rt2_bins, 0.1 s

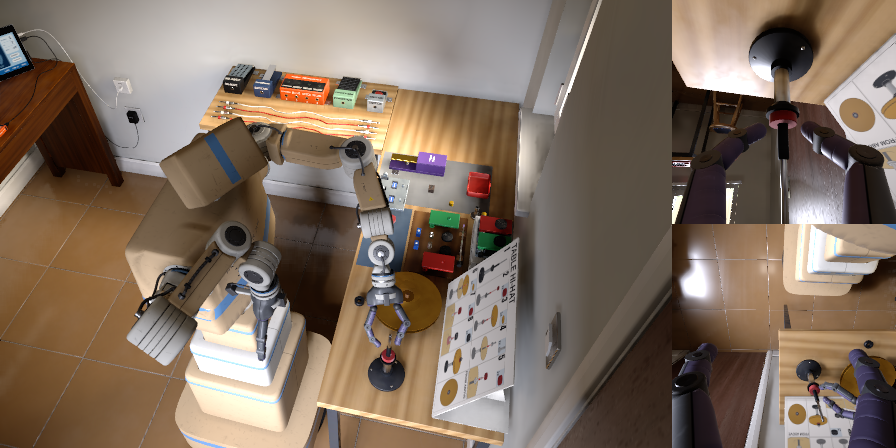R 247 -245 333, 0 1 -100, 0 100 1, 126, tips 0 -74 146, 0 74 147. L 489 -108 132, 23 -62 -75, 94 34 0, 34, tips 0 25 146, 0 -25 147. Base. Camera 572 -845 1467, -18 62 -76, 97 25 -2

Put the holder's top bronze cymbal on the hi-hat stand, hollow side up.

0 128 128 128 128 128 128 0 128 128 128 128 128 128 125 143 129 124 139 142 206 128 128 127 128 130 126 128 128 128
